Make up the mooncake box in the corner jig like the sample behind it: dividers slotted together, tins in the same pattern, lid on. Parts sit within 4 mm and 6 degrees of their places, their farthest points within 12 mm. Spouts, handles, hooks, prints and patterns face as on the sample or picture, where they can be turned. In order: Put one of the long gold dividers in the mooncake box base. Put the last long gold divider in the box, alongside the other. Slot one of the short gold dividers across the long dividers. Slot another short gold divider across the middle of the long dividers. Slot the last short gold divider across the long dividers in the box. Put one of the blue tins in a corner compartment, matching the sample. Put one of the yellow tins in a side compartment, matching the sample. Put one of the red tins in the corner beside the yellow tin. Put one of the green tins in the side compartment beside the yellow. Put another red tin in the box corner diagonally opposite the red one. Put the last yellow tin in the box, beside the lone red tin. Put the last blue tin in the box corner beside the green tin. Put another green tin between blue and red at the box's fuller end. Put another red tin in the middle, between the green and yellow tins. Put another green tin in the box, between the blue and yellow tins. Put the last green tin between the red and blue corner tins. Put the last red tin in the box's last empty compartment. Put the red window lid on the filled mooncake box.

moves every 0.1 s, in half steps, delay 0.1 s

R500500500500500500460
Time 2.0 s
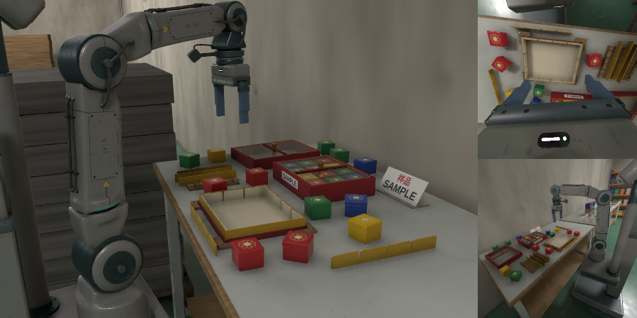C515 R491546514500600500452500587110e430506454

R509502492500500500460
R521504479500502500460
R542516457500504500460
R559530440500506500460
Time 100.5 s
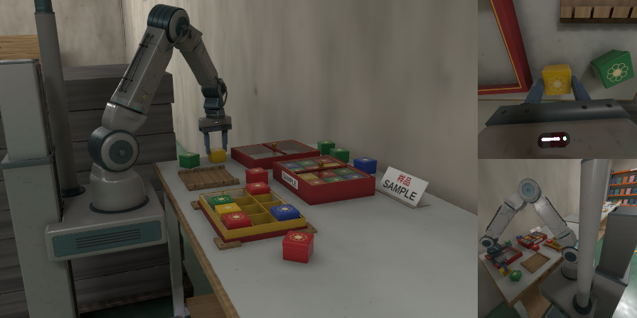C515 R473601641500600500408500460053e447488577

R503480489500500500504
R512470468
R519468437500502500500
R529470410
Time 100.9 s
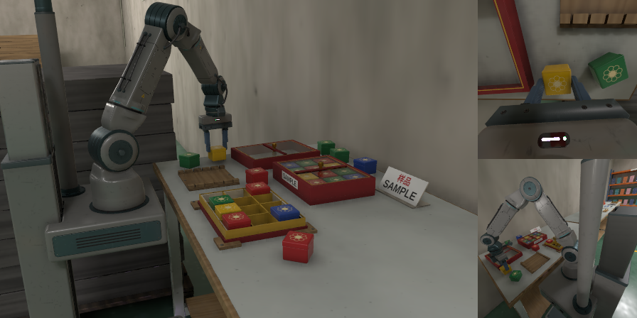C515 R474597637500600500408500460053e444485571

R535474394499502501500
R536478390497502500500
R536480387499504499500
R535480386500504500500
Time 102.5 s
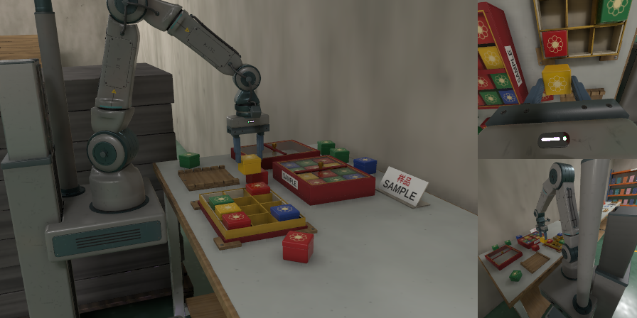C515 R502584546500600500405500468053e430476541

R533502393499504501500
R529508410
R521514436499502499500
R512512465
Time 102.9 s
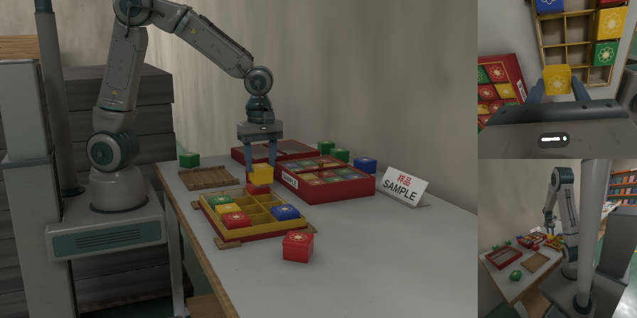C515 R509585526499600500405499469053e437478536

R504508486
hold
hold
R501498501
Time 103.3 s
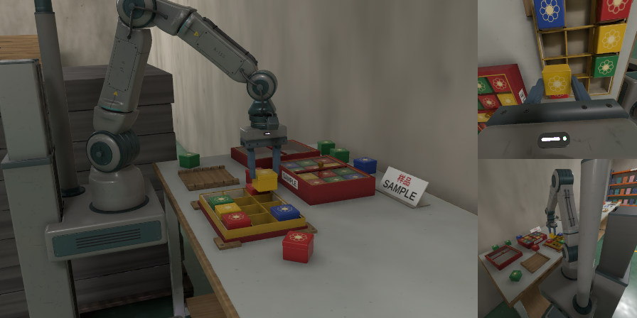C515 R510586523500600500405500470053e438478536

hold
hold
hold
R503512497501498501500
R506526495
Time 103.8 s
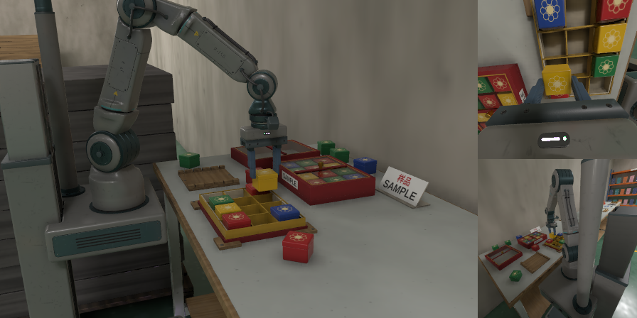C515 R510587523500600500405500469053e438479536

R506538495501498501500
R503540497
R500538500
R501534501
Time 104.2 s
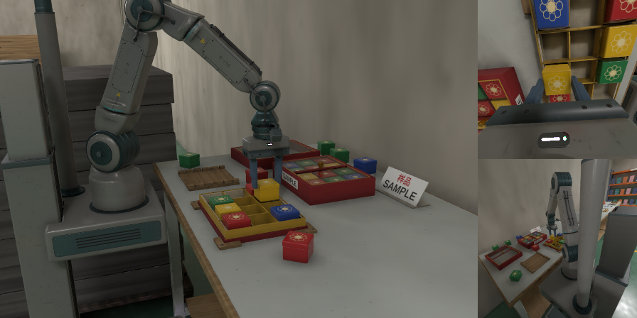C515 R511595522499600501405499468053e444481534

R499530501
R500526500
R500516500
hold
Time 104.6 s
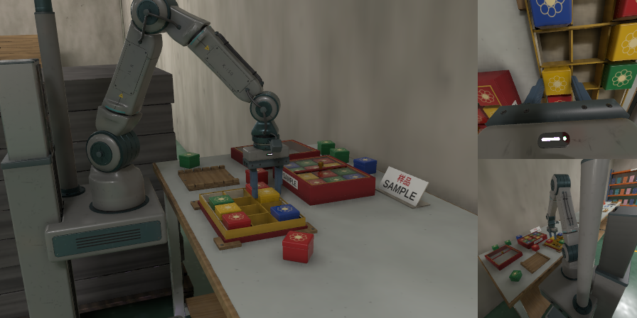C515 R511600522499600501405499468053e447482533

hold
R500502500500500500510
hold
hold
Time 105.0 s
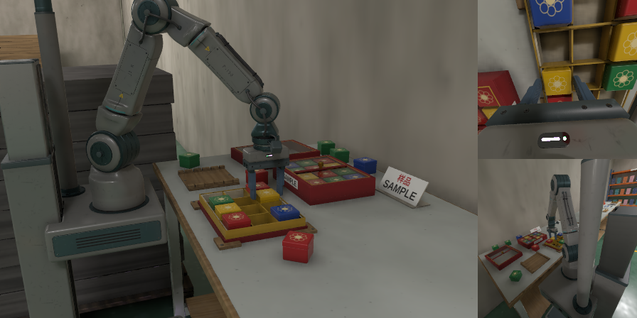C515 R511600522499600501405499468063e447482533

hold
R500496500
R500480500
R501462501
R508452509501504501500
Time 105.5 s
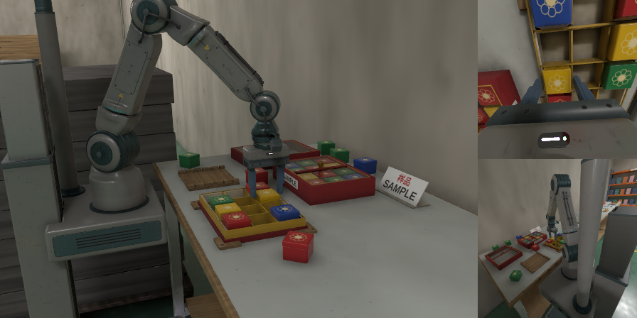C515 R511597522499600501405499468063e445481533

R521454521503512503507
R543464539505522503500
R562472557507530502500
R574480568508536501500
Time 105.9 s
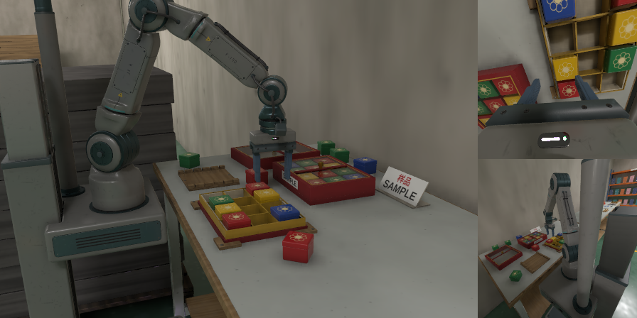C515 R519589529498600504402499482070e447482535

R577486571510538499500
R577490568510538499500
R577492568510538499500
R578494570510538499500
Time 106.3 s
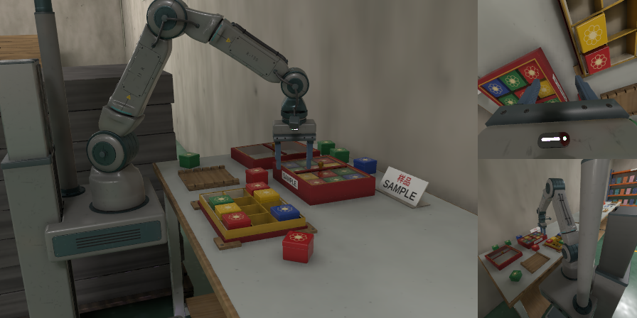C515 R534586543500599510400499509070e457487538

R578496570510538496500
R578498570510538496500
R577498571510538496500
R578500570510536496500
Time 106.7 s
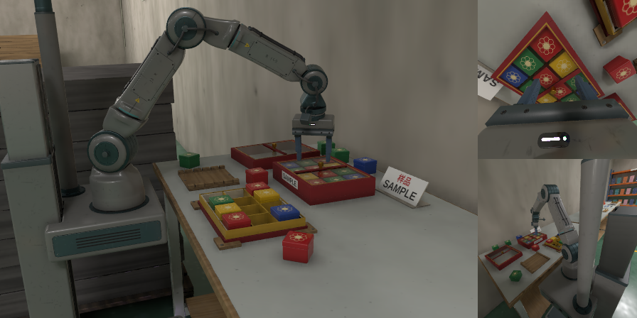C515 R551586558505599516406499535070e467493543

R580500568509536495500
R578502567509538495500
R578502570507538493500
R580504568507538493500
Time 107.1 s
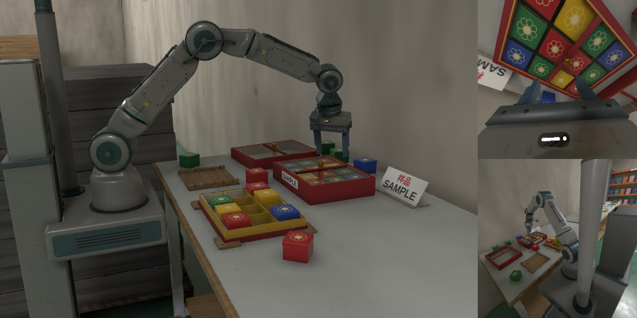C515 R567586571513597519419499558070e476502550

R580506568507538493500
R580510566507538493500
R580510566506538492500
R576514564506536492500
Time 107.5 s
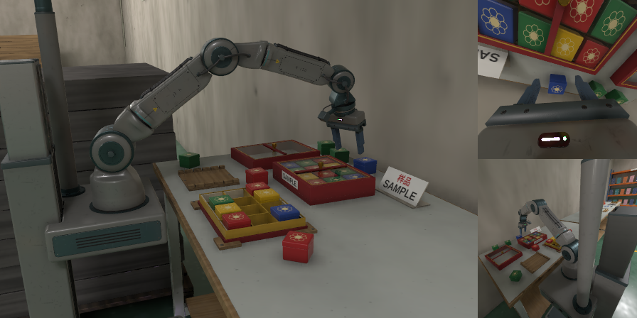C515 R583588585522596519437499578070e485514559

R569518559505532493500
R551522543503524495500
R534520526502516496500
R516512512502508496500
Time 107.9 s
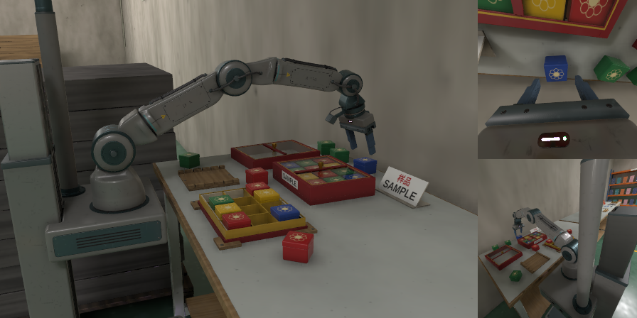C515 R594592594529594516452500588070e491528566

hold
hold
hold
hold
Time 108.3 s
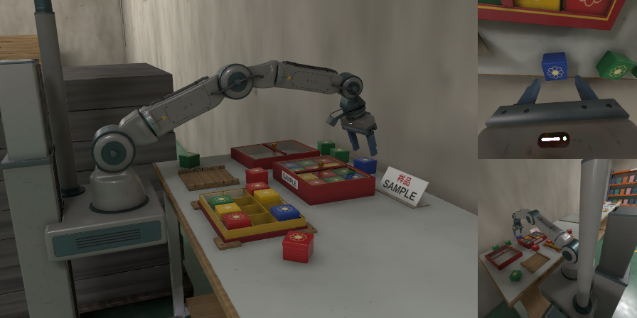C515 R595592595530594516453500588070e492529567

R502514496
R505528493
R503538495
R503534497
R500522500
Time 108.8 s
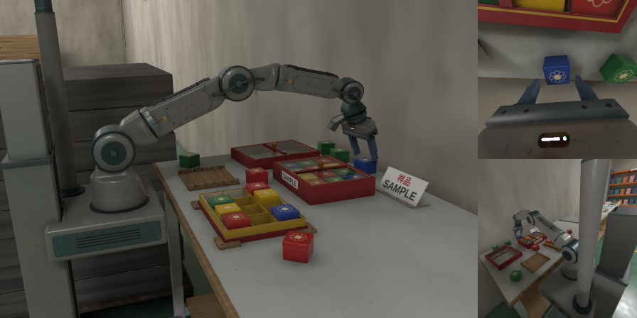C515 R596598594530594516453500588070e493531566

R500512500
hold
hold
R500500500
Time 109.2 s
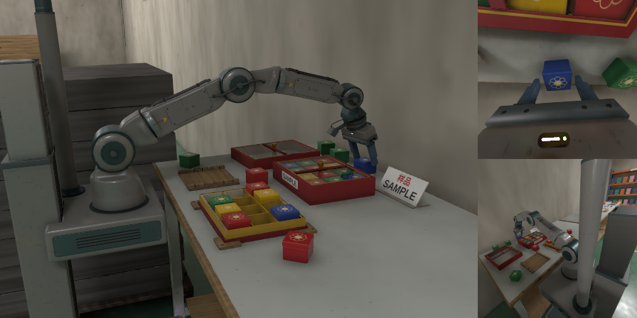C515 R596600594530594516453500588070e493531567

R500500500500502500478
hold
hold
hold
R500488500
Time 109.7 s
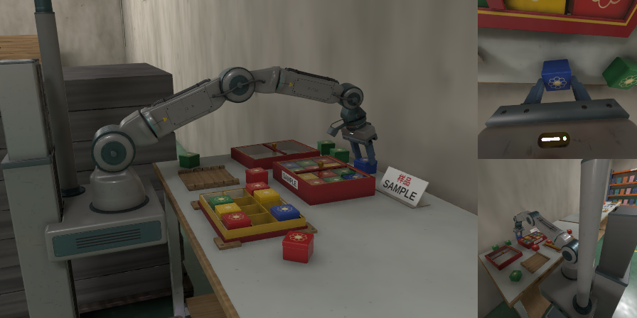C515 R596600594530594516454500589053e493531567

R500470500500500500493
R493446495500496500504
R481428488500492500500
R459426475500486500500
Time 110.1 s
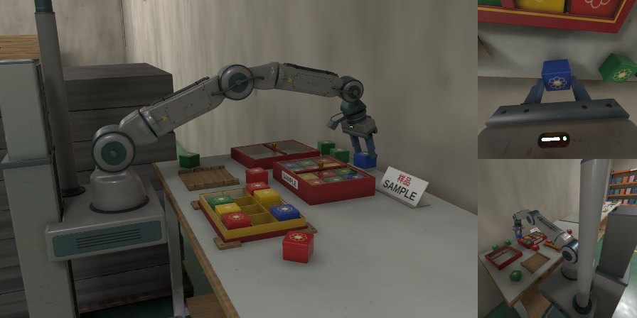C515 R594591593530594517452500588053e491526565

R431436462500478500500
R412452452500470500500
R403464445500466500500
R400478444499466501500
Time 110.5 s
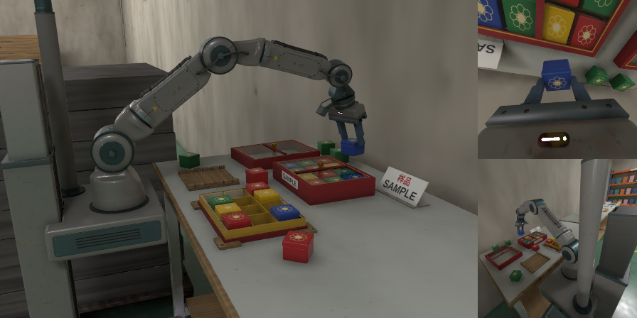C515 R578580584527594522436500577053e478505556

R399484443499466501500
R399488443499466501500
R400492442499466501500
R399496443500464503500
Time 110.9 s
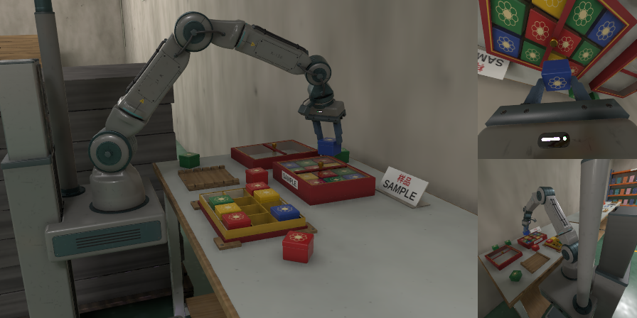C515 R557578573521594527420501560053e464491546

R399498443501464501500
R399500440501464501500
R399502440499466501500
R399504440499466501500
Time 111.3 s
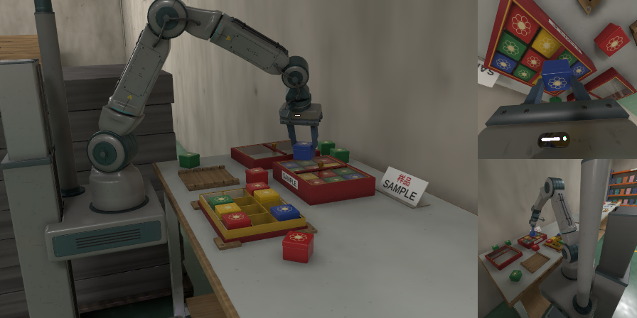C515 R536578561513594532407500538053e450483538

R397504441499464501500
R399506440501464501500
R400506442501466501500
R399508440499466501500
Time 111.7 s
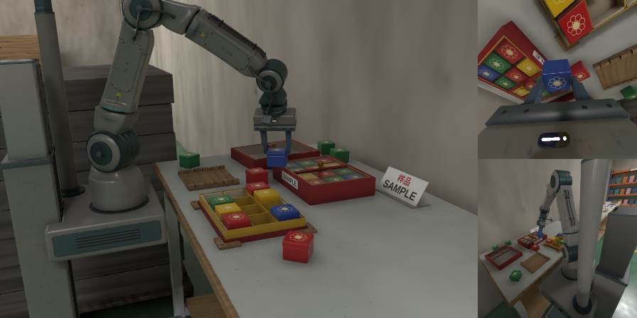C515 R516579550505594534401500514053e437478536

R399510440499464501500
R399512440499464501500
R400512439500466503500
R402514440499466501500
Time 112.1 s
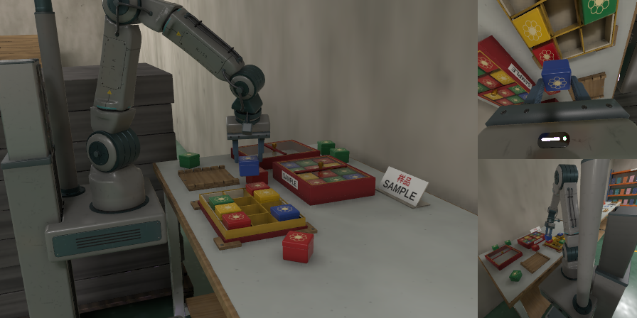C515 R495581538496594534401500489053e427475536

R407516443500468500500
R421516453500472500500
R443514465499480501500
R467512478499488501500
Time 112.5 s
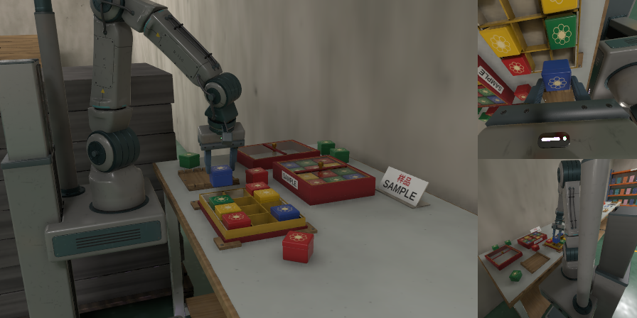C515 R478584529490594533404501470053e421474538

hold
R497502497
hold
hold
hold
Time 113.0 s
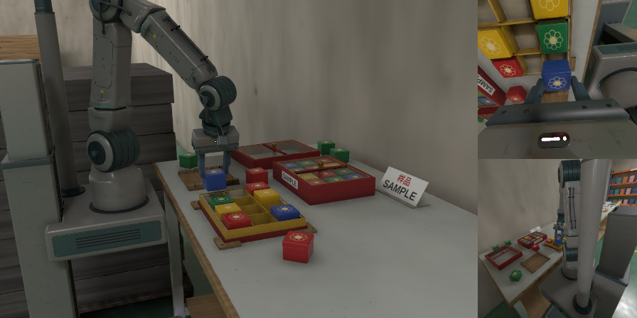C515 R476585527489594532405500468053e421474537

R501518501
R501538501
R501550501501502501500
R501548499
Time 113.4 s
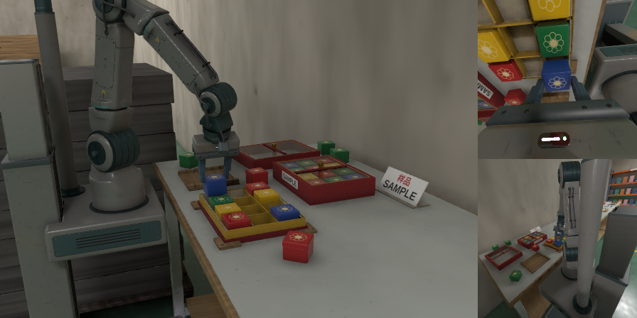C515 R477591528489594533405500469053e425475535

R500542500
R500536500
R500522500
hold
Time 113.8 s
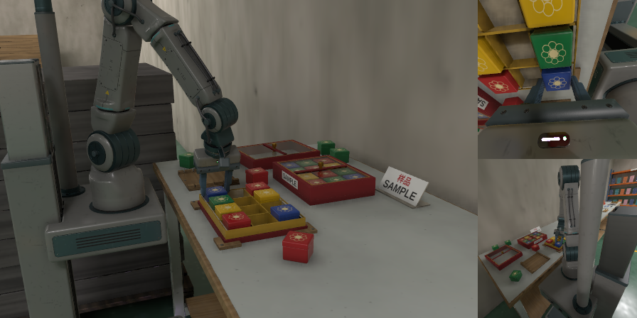C515 R477599528489594533405500469053e430477531

hold
R500500500500500500510
hold
hold
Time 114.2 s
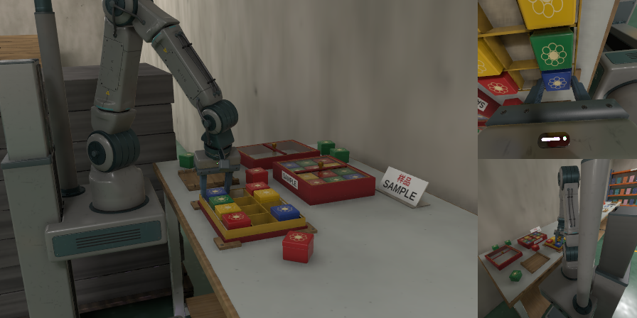C515 R477599528489594533405500469063e431477531

hold
R500498500
R499482501
R500466506
R498458528496508498500
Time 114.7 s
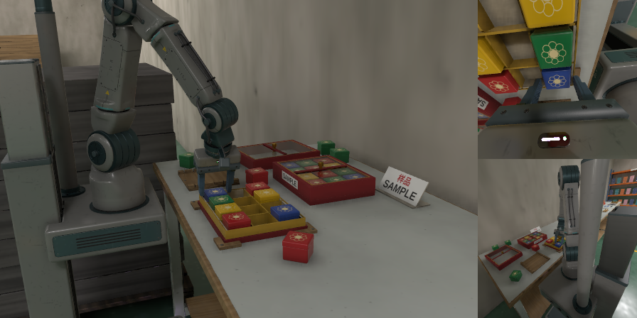C515 R477595528489594533405500469063e428476533

R498464558493516498507
R493472589492524497500
R491480607490528498500
R486488614492530499500
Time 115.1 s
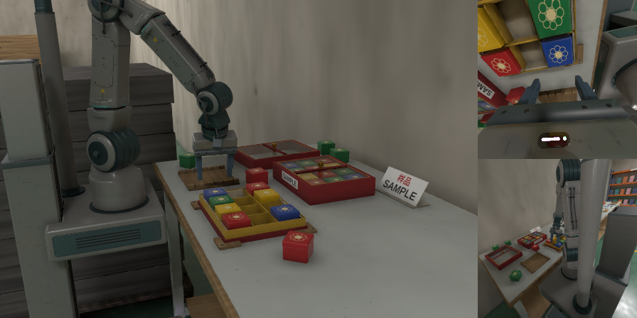C515 R476589544495596528401500484070e416474543

R483492614492532499500
R481496614492532499500
R478496613489532499500
R473498615490532501500
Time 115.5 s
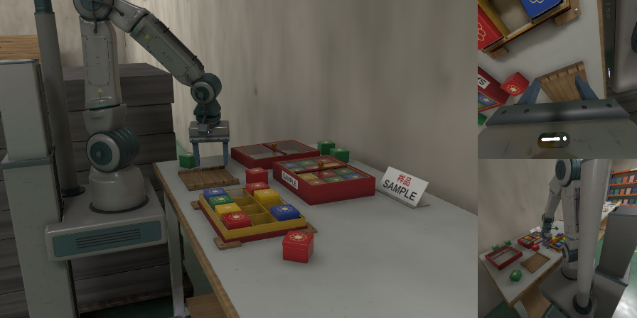C515 R472588567501598521400500506070e405473549

R471500612490532501500
R467502610491534502500
R465504611491534502500
R461504610493532504500
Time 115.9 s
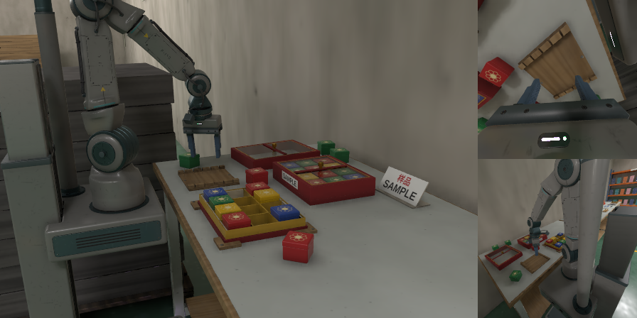C515 R466589589504599513404500529070e403474551

R458506609491532505500
R455506606491532505500
R454508602491532505500
R452510596493530507500
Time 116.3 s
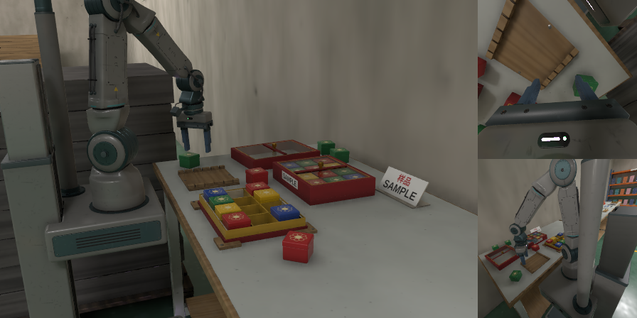C515 R457590611503600504413501549070e419474551

R452512593494530505500e610524533
R462512574496524504500
R472512549497518503500
R486508523498510504500
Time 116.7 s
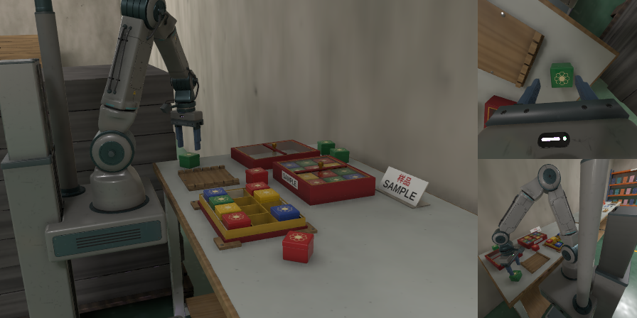C515 R449592626501600500422501563070e436479558

hold
R500500500
R499500499
hold
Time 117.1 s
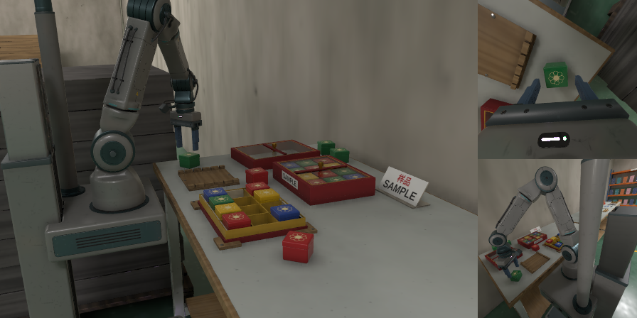C515 R448593627500600500423500564070e437479559

hold
hold
R506514500
R508528501
R507538502
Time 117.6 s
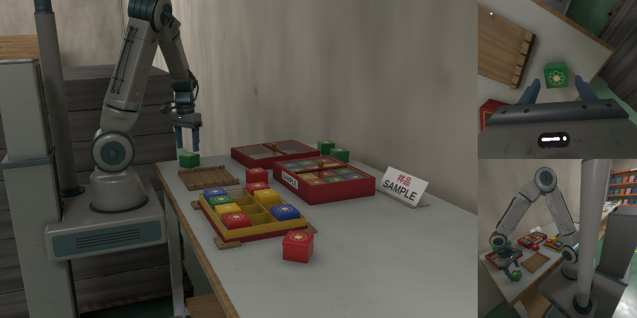C515 R449596627499600500423500564070e440480561

R503534500
R500524500
R501512499
R500504500
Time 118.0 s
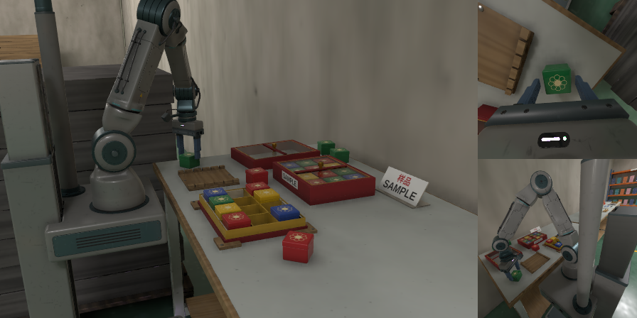C515 R449601627500600500423500564070e443482563

hold
hold
R500500500500500500478
hold
hold
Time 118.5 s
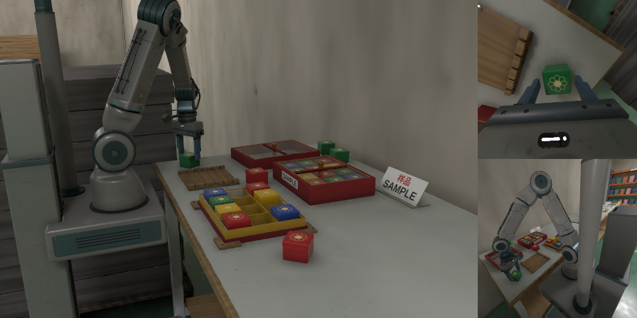C515 R449601627500600500423500564053e443482564

hold
R501498499
R503486495500502500493
R505474485500502500504
R516470461501506499500
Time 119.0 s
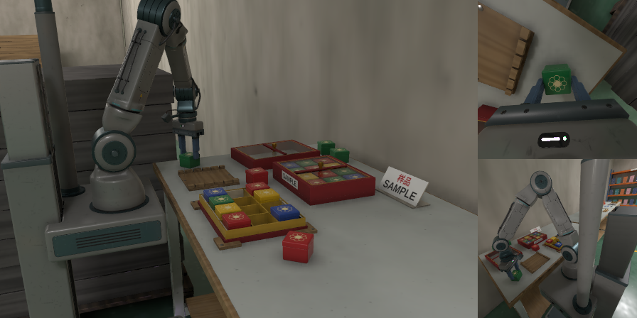C515 R450599627500600500423500564053e441481561

R529472434500510500500
R539474412500514500500
R544478402500516500500
R544480399499518499500
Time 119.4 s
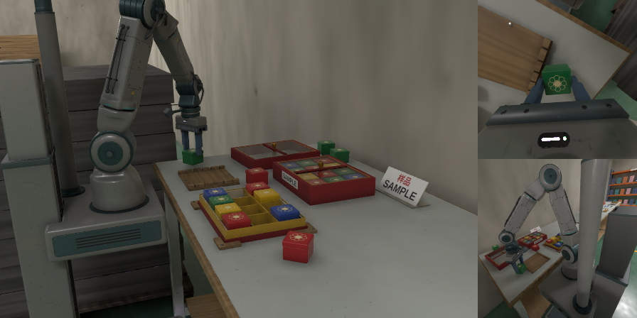C515 R456594613500600501428499570053e427476552

R546482398497518500500
R546482398497516500500
R546484398500516500500
R546486398500516500500
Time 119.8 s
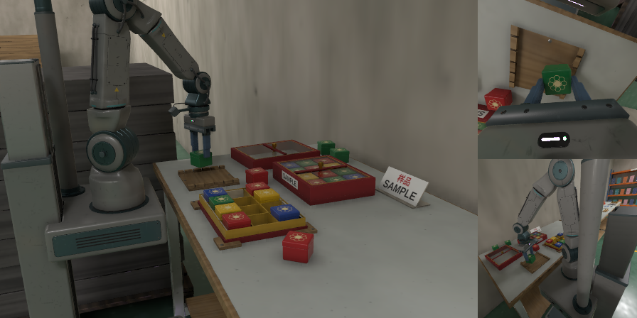C515 R465590592500600500438500578053e412474550

R546486398499518499500
R547486397497518500500
R546488395497518500500
R547490397500516500500
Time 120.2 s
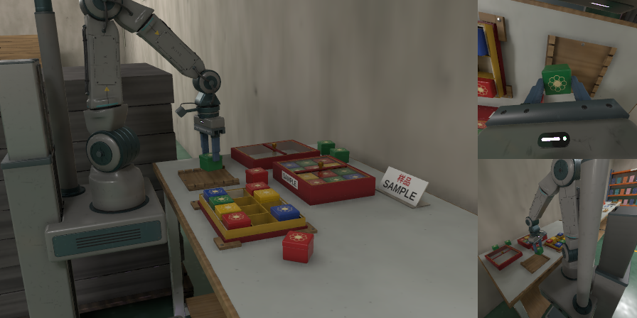C515 R474587571500600500448500585053e409473550

R547490397500516500500
R547490397497516500500
R546492398497518500500
R544494402499516499500
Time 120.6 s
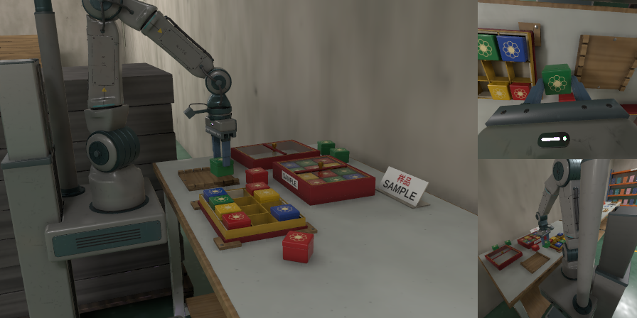C515 R483586550500600500458500591053e414473546

R539496409500514500500
R531500430499512499500
R523504453497508500500
R511504479
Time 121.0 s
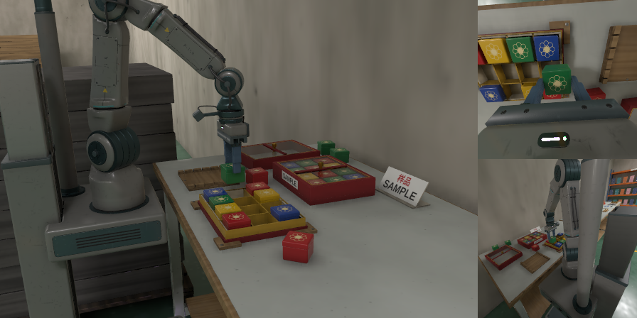C515 R490585533500600500468500595053e420474541

R505502493
hold
hold
hold
